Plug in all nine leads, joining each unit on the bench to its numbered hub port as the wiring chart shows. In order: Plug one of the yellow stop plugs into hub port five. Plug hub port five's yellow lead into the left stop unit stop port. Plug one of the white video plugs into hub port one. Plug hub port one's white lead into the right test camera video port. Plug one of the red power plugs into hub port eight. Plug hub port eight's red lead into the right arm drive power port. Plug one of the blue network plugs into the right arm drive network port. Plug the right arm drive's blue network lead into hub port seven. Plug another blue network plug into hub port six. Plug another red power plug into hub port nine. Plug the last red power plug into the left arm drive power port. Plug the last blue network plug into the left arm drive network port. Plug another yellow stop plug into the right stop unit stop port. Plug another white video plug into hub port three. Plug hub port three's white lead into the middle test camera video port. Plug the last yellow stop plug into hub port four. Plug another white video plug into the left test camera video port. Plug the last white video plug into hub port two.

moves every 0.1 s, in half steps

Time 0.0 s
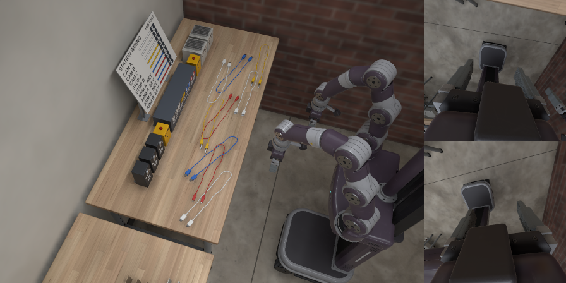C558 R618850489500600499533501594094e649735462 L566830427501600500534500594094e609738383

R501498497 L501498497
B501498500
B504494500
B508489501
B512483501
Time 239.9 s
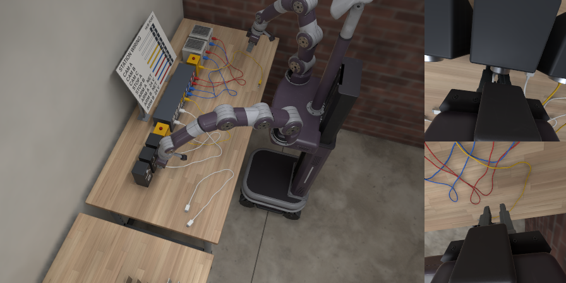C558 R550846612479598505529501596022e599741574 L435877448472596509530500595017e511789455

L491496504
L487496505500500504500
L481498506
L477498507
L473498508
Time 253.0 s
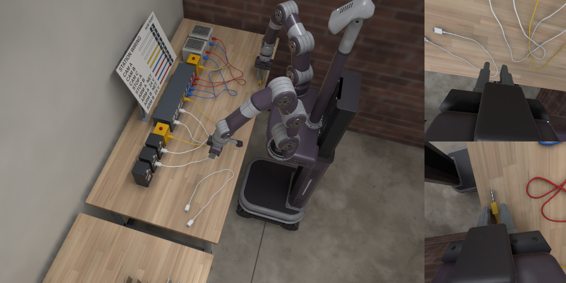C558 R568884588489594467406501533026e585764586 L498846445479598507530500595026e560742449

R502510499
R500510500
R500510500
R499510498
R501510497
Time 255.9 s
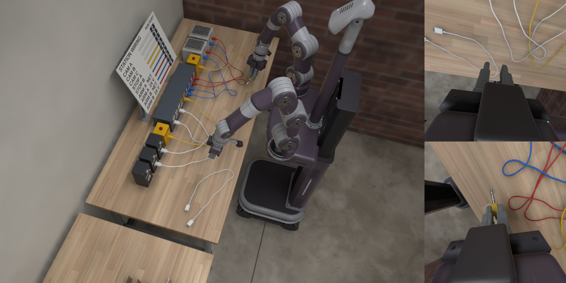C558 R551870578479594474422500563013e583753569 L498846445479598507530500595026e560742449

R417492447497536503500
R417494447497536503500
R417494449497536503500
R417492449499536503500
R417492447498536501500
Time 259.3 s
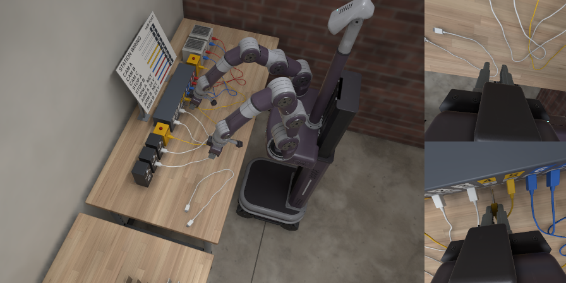C558 R471878534468594510530500595013e539773535 L498846445479598507530500595026e560742449

R493500503
R491498504
R491496504
R493498503
R493498505
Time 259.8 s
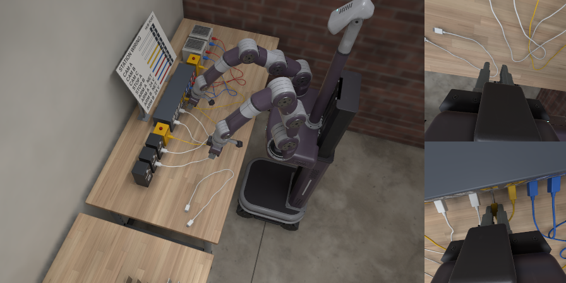C558 R468878535468594510530500595013e538775535 L498846445479598507530500595026e560742449

R491498506
R491498504
R491496504500500500500
R491496506
R489496504
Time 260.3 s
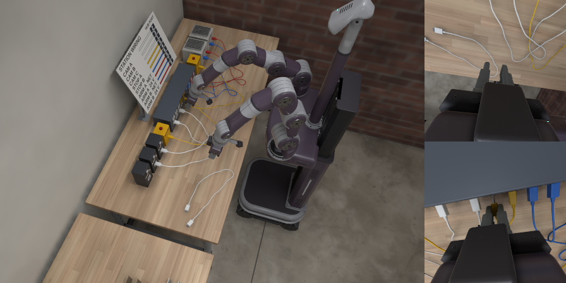C558 R466878536469595510530500595013e537777536 L498846444479598507530500595026e560742449

R487498505
R485498506
R489496504
R487498505
R481498507502500506500
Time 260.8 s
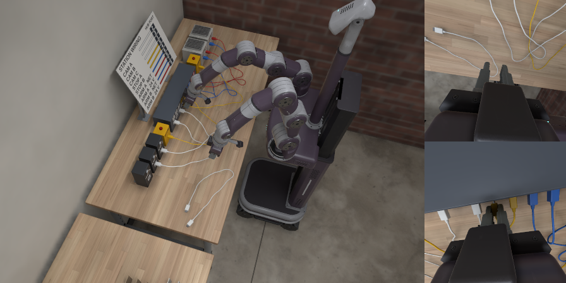C558 R464878536469595510530500595013e535779536 L499846444479598507530500595026e560742449

R480498508
R480498508
R481496507500500504500
R483496507
R480496508
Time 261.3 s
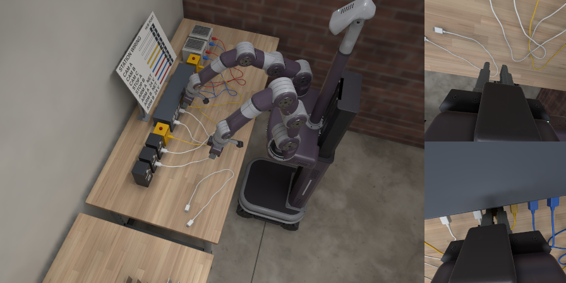C558 R462878537469594510530500595013e534780536 L499846444479598507530500595026e560742449

R476496510
R470496512
R495502504500500500500
hold
hold
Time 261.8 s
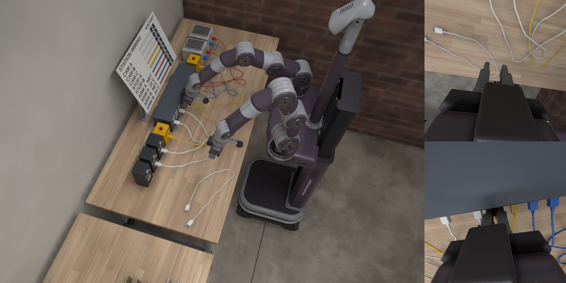C558 R462878537470595510530500595013e534780536 L498846444479598507530500595026e560742449

hold
hold
hold
R495504504
R501504502
R506504500
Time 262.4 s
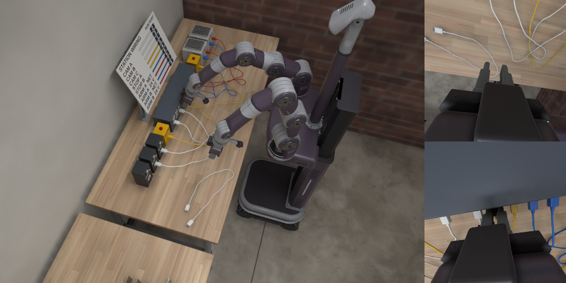C558 R462878537469595510530500595013e534780536 L498846444479598507530500595026e560742449

hold
R508502499
hold
hold
R503498501500500500500
hold
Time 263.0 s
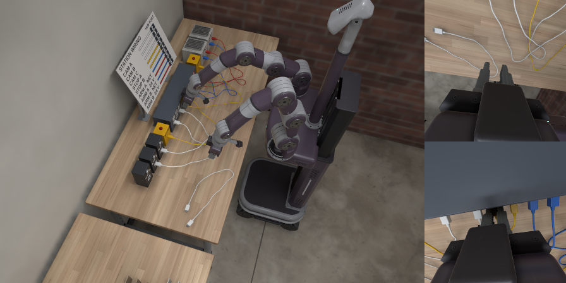C558 R462878537468594510530500595013e535779536 L498846445479598507530500595026e560742449

hold
hold
R504498500500500500510
R504498500500500500509
hold
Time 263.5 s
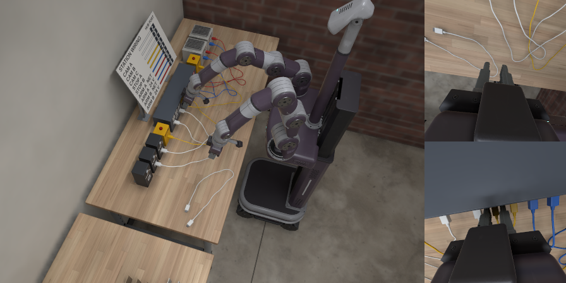C558 R462878537468594510530500595022e535779536 L498846445479598507530500595026e560742449

hold
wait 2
R506488500499500498500 L496502491500492500500
R513476499 L489508478501484502500
R523462504499500498500 L480514467501474504500
R535454512 L475518458499466503503
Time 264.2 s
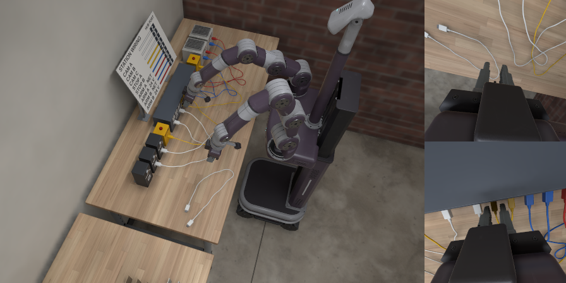C558 R465874537469595510530500595022e537775537 L495848440478597505518499598026e557743447

R552452527499500498500 L474518456499464503500
R566456542499500496500 L474518456500464504500
R576464551499500496500 L474518456498464505500
R580472554499500496500 L473518455498464505500
R580478554498500494500 L472518455498464505500
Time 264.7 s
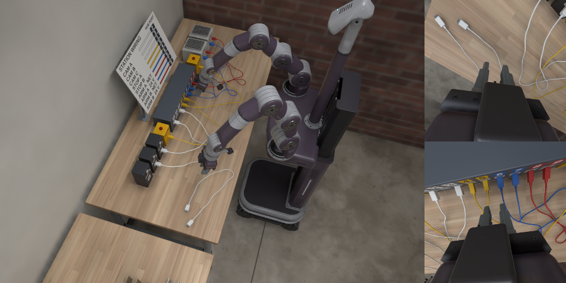C558 R482863548471595509530500595022e550759543 L487854427475597497484499599029e547747443

R580480554 L473518455497464503500
R580480556500500496500 L473518455497464503500
R580480556500500494500 L473518455497464503500
R580480556 L476518456498464505500
R582482556500500496500 L476520456498464505500
